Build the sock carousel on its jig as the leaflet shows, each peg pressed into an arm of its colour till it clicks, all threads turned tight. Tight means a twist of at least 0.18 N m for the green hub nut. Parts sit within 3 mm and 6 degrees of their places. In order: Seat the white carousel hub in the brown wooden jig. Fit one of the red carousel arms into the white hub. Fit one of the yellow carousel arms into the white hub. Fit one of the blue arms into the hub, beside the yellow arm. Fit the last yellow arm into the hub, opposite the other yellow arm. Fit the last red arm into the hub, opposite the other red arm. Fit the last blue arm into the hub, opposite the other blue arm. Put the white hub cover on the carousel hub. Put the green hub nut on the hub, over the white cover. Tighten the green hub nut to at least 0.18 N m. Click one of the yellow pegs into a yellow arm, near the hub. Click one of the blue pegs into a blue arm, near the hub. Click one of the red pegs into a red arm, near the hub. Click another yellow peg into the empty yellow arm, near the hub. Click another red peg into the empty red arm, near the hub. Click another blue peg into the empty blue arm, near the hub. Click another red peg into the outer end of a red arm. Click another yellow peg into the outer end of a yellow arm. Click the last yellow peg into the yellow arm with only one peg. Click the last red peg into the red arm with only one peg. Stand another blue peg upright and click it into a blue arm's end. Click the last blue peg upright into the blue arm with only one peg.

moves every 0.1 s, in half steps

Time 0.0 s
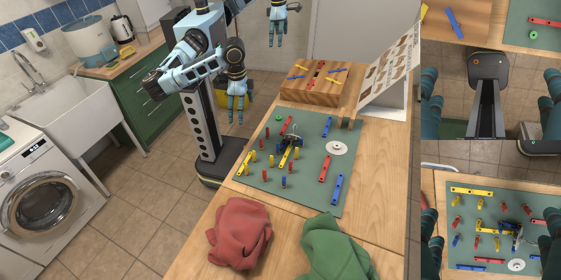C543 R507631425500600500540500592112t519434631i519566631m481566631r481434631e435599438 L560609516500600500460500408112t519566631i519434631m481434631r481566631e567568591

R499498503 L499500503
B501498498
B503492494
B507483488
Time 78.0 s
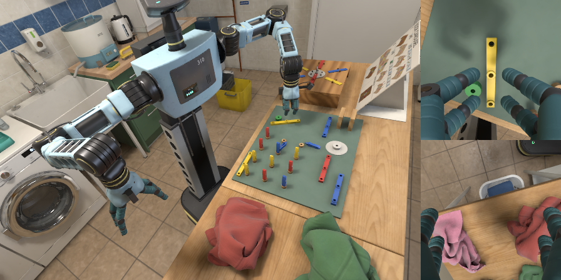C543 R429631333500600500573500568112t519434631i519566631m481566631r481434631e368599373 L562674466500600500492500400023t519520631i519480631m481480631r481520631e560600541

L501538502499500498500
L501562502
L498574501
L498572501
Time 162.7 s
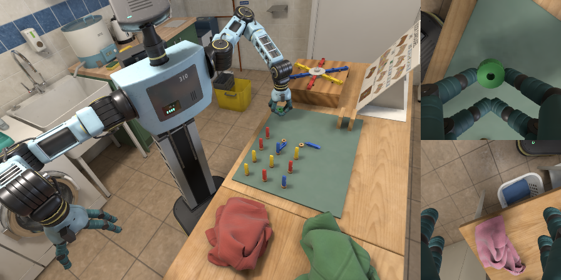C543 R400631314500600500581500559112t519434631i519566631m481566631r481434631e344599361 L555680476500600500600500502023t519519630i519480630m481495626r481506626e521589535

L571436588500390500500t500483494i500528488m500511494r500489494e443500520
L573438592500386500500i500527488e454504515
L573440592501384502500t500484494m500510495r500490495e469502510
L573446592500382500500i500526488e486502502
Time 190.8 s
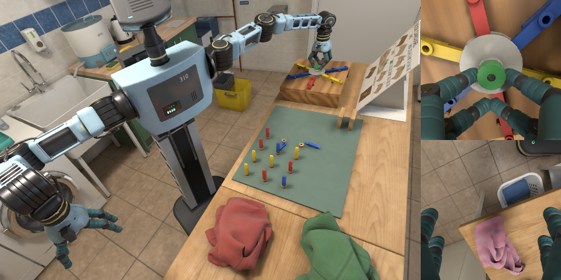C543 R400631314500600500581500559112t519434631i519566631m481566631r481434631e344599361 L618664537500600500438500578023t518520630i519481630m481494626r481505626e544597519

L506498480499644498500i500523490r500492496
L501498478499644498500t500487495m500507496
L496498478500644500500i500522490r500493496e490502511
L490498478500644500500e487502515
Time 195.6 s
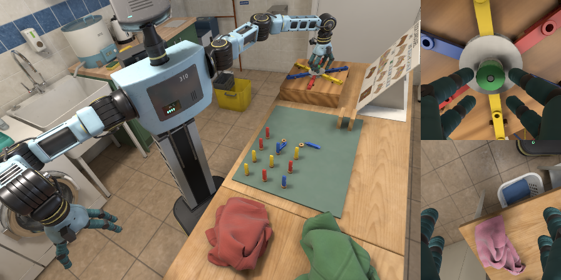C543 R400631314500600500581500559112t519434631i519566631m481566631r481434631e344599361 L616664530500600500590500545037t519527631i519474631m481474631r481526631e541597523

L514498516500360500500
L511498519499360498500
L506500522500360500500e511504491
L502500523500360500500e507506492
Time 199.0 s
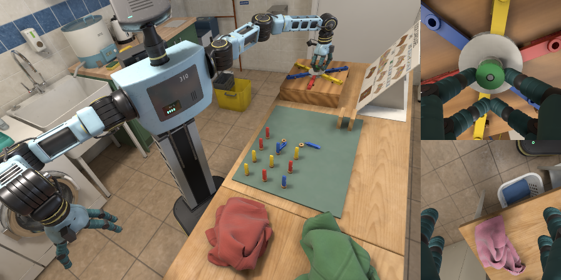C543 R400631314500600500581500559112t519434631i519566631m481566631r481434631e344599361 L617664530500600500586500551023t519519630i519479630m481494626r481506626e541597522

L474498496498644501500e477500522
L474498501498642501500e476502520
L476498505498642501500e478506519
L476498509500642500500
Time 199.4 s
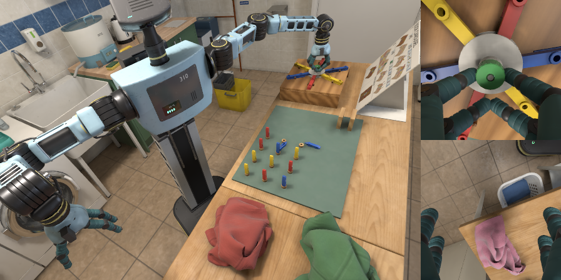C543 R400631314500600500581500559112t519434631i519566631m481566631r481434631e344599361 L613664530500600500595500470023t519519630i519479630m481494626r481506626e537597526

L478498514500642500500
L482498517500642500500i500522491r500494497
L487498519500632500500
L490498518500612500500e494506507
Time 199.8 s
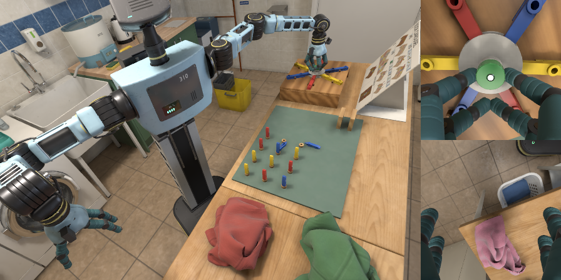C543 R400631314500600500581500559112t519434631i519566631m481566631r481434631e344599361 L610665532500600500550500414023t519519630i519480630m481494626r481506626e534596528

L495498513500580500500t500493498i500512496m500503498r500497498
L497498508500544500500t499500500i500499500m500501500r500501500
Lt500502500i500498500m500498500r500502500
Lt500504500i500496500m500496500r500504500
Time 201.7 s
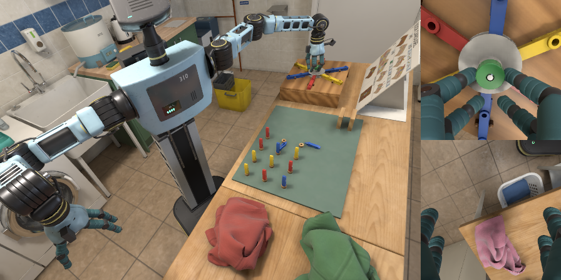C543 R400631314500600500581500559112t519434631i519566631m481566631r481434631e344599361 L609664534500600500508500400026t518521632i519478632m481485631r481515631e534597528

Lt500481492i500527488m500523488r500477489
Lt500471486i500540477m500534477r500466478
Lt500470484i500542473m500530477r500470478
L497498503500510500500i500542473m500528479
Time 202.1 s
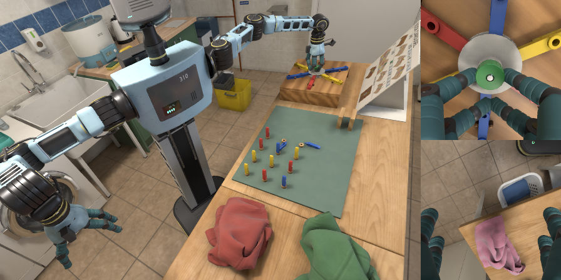C543 R400631314500600500581500559112t519434631i519566631m481566631r481434631e344599361 L609665534500600500508500400022t519518630i519480631m481495626r481505627e534597528

L499498507500528500500t500472486i500541475m500526481r500474481
L498498510499544498500m500527481
L499498512499554498500t500471485i500542474r500473480
L501498511499546498500
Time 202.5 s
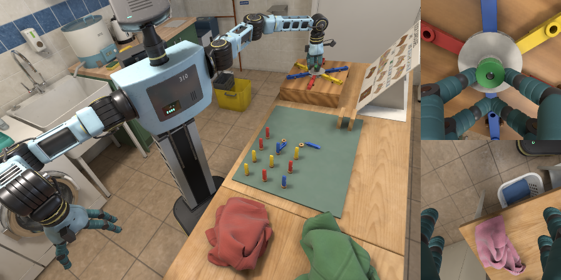C543 R400631314500600500581500559112t519434631i519566631m481566631r481434631e344599361 L608664535500600500487500401021t519518630i519480631m481496627r481505627e534597528

L505498506500530500500
Lt499472486i500540475m500526481r500474481
hold
hold
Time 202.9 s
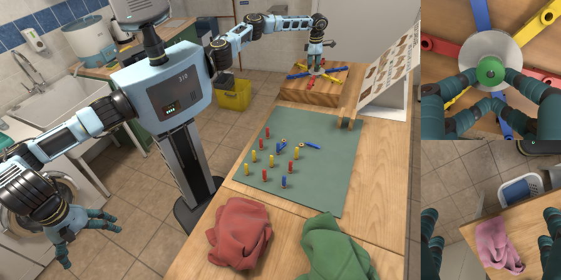C543 R400631314500600500581500559112t519434631i519566631m481566631r481434631e344599361 L608664536499600500475500403021t519518630i519481631m481495627r481505627e534597528

hold
L505500491499452498500t500485495i500522491m500514492r500486492
L504500485499404498500t501500500i500499500m500500501r500499500e499502503
L506500480499368498500t500502500i500498500m500498500r500502500e500502500
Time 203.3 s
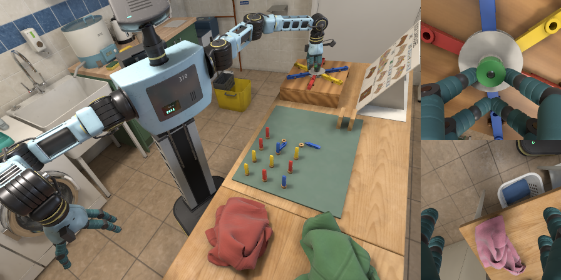C543 R399631314500600500581500559112t519434631i519566631m481566631r481434631e344599361 L608664534500600500497500400023t518519631i519480631m481495627r481506627e534597528

L509500481499364498500t501504500i500496500m500496500r500504500e504502498
L507500486500400500500t500507500i500493500m500487501r500513501
Lt500508500i500492500m500485503r500515503
L498498496500482500500t500504500i500497500m500486503r500514503
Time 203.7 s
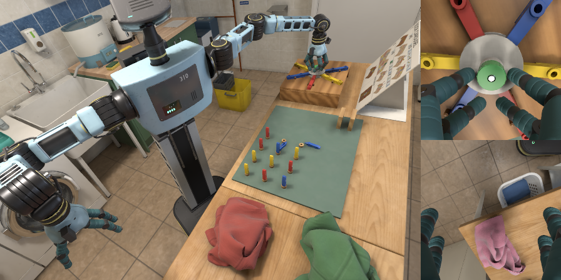C543 R400631314500600500581500559112t519434631i519566631m481566631r481434631e344599361 L610665532500600500556500417037t519527631i519473631m481484629r481517629e535597528

Lt500499500m500490502r500509502
Lt500498500
Li500501500r500503501
Lt500499500i500503500m500502500r500498500
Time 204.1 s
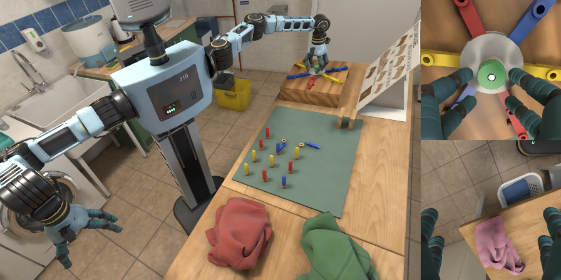C543 R400631314500600500581500559112t519434631i519566631m481566631r481434631e344599361 L610664531500600500558500418038t519527631i519473631m481475631r481525631e535597528

Lt500495499i500509498m500509498r500491498
L500498500t500490500i500510500m500509500r500490500
Lt500489500i500511500m500509500r500491500
Lt500498501i500499501m500502501r500497501
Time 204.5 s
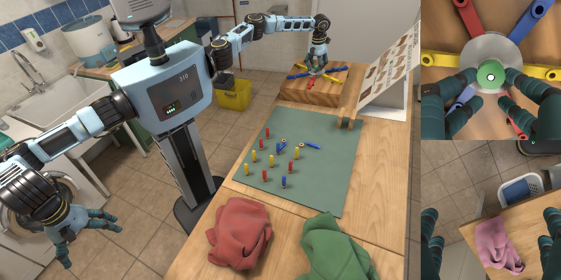C543 R400631314500600500581500559112t519434631i519566631m481566631r481434631e344599361 L610664531500600500558500418025t519520632i519479632m481484630r481516631e535597528

Lt500503500i500498500m500503501r500497501
L498500501t500491497i500513496m500508497r500491497
Lt500478491i500531486m500525487r500475487
Lt500469484i500543473m500536475r500464474
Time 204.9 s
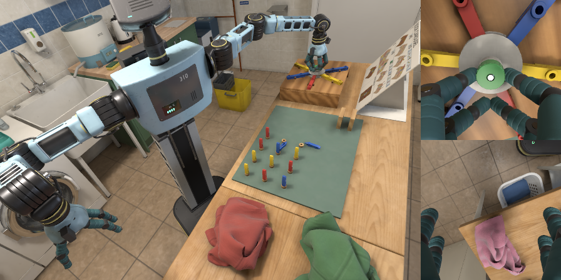C543 R400631314500600500581500559112t519434631i519566631m481566631r481434631e344599361 L610664531500600500558500418023t519519631i519480631m481494627r481505627e535597528

Lt500469483i500545470m500531477r500469476
L496498502500506500500
L495498504500518500500
L495498504499528498500
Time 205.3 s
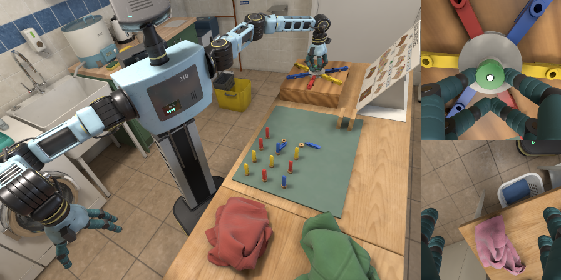C543 R400631314500600500581500559112t519434631i519566631m481566631r481434631e344599361 L610664531499600500553500415022t519518630i519480631m481495626r481504627e535597528

L496498506499534498500
L495498504499528498500
L497498503500518500500
hold
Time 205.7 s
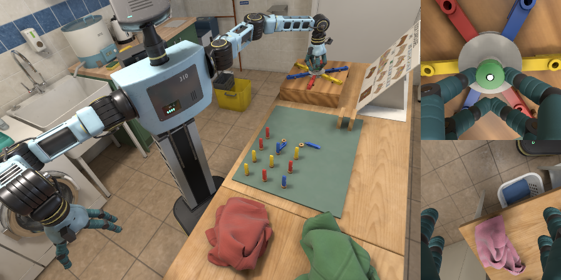C543 R400631314500600500581500559112t519434631i519566631m481566631r481434631e344599361 L610664532500600500541500409022t520518630i519480631m481495626r481504627e534597528

hold
hold
L497498503499518498500
L496498506499532498500
L496498506500530500500
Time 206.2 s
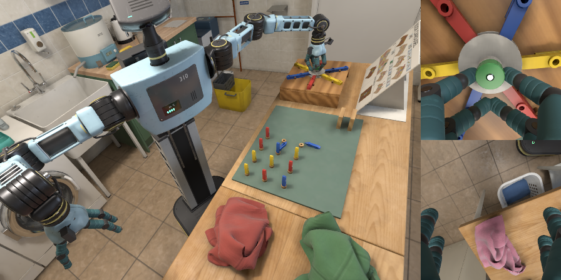C543 R400631314500600500581500559112t519434631i519566631m481566631r481434631e344599361 L609664532500600500534500406022t520518630i519480631m481495626r481504627e534597528

L498498505500518500500
hold
L503500503t499471485i501545469
hold
hold
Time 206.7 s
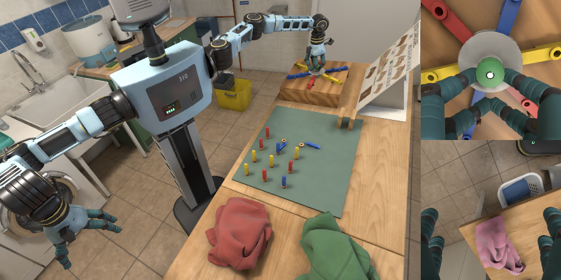C543 R400631314500600500581500559112t519434631i519566631m481566631r481434631e344599361 L609664533500600500527500404021t518518630i519480631m481495626r481504627e534597528

Lt500484494i501526489m500516491r500484491
Lt501500500i500499500m500501500r500501500
Lt501502500i500498500m500498500r500502500
Lt500504500i500496500m500496500r500504500
Lt500508500i500493499m500487501r500512501
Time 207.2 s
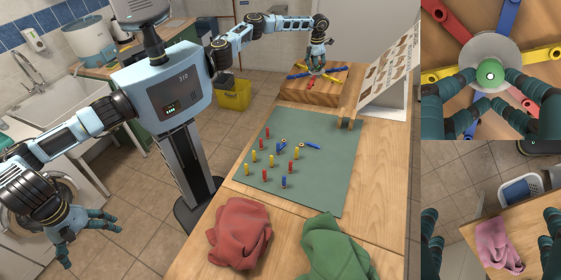C543 R400631314500600500581500559112t519434631i519566631m481566631r481434631e344599361 L609664533500600500526500404028t519521630i519477632m481492627r481508627e534597528

Lt500509500i500493499m500485503r500515503
Lt500504500i500498500m500486503r500514503
Lt500499500m500491502r500510502
Lm500494501
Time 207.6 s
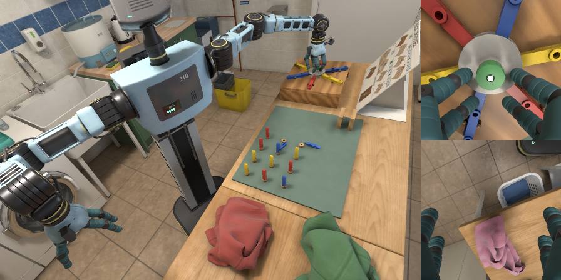C543 R400631314500600500581500559112t519434631i519566631m481566631r481434631e344599361 L609664533500600500526500404039t519528631i519472631m481477630r481523630e534597528

Li500501500
Lm500498501r500502501
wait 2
Lt500489501i500512500m500511500r500488500
Lm500512500
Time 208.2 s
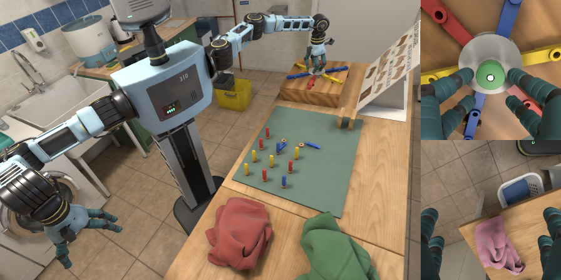C543 R400631314500600500581500559112t519434631i519566631m481566631r481434631e344599361 L609664533500600500527500404032t519524631i519475631m481476631r481524631e534597528

Li500509500m500509500r500491500
Lt500493496i500514494m500511495r500489495
Lt500482490i500531484m500524486r500475486
Lt500474485i500541474m500532478r500467477
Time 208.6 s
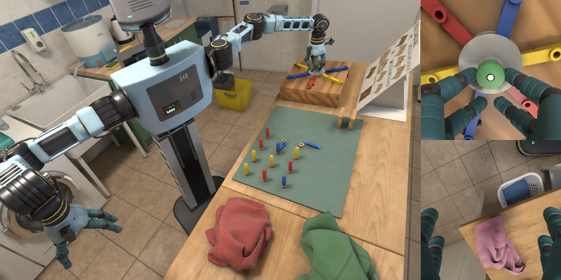C543 R400631314500600500581500559112t519434631i519566631m481566631r481434631e344599361 L609665533500600500527500404024t519520631i519480631m481493627r481507627e534597528

L499498503500510500500t500473486i500541474m500526482r500474481
L498496505500530500500t500472486i500541473m500525483
L499496507500536500500
L498498505r500476482
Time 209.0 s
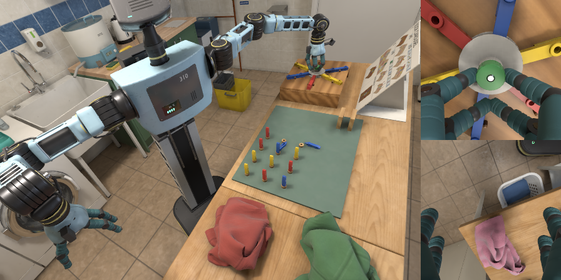C543 R400631314500600500581500559112t519434631i519566631m481566631r481434631e344599361 L609664534500600500514500401022t519519630i519481631m481495625r481505625e534596528

L499498503499512498500
hold
hold
hold
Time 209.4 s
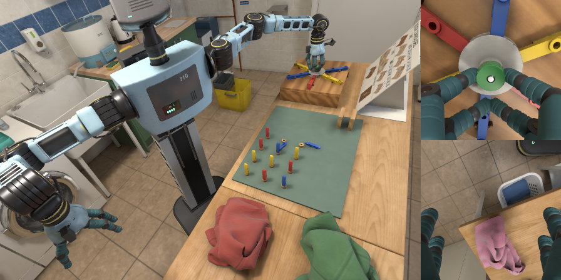C543 R400631314500600500581500559112t519434631i519566631m481566631r481434631e344599361 L609665534500600500509500400022t519519630i519481631m481495625r481505625e534596528

L496498502500510500500
L495498502500518500500e497508503
L496498502500518500500
hold
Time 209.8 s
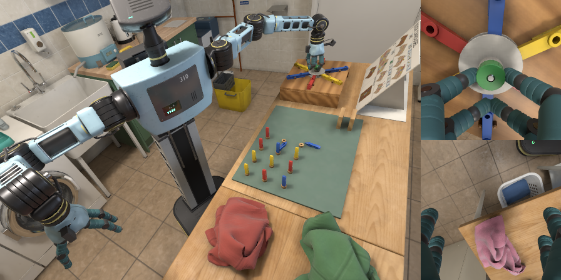C543 R400631314500600500581500559112t519434631i519566631m481566631r481434631e344599361 L609665534500600500502500400022t519519630i519481631m481495625r481505625e534597528

L498496501
hold
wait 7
L496496502500510500500
L497496503500522500500
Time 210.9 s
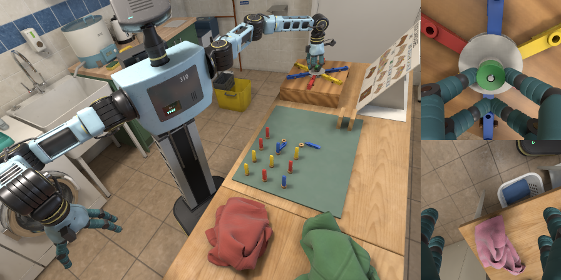C543 R400631314500600500581500559112t519434631i519566631m481566631r481434631e344599361 L609665534500600500500500400022t519519630i519481631m481495625r481505625e534597528

L497496503500526500500
hold
L496496502499510498500
Lt499473486i501541472m500525482
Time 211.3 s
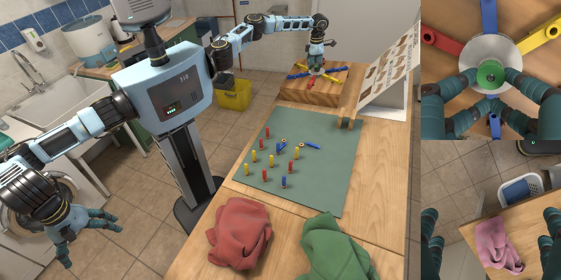C543 R400631314500600500581500559112t519434631i519566631m481566631r481434631e344599361 L609664535500600500490500401022t520519630i519481631m481495625r481505625e534597528

hold
hold
L498496501500514500500
L497496503500524500500
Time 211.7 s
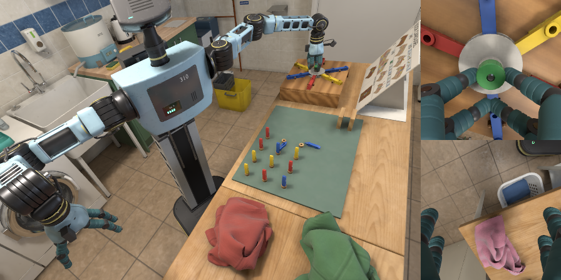C543 R400631314500600500581500559112t519434631i519566631m481566631r481434631e344599361 L609664535500600500486500401022t520519630i519481631m481495625r481505625e534597528

L497496503500524500500
hold
Li501541472
Li501541472
Li501541472
Li502541472
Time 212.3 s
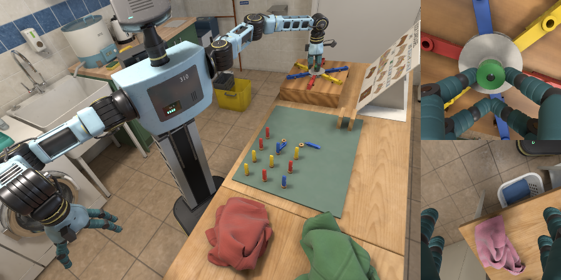C543 R400631314500600500581500559112t519434631i519566631m481566631r481434631e344599361 L609664535500600500479500402022t520519630i519481631m481495625r481505625e534597528

L498496501500508500500i502541472
L499496503500520500500i502541472
L499496503499524498500i502541472
Li502541472
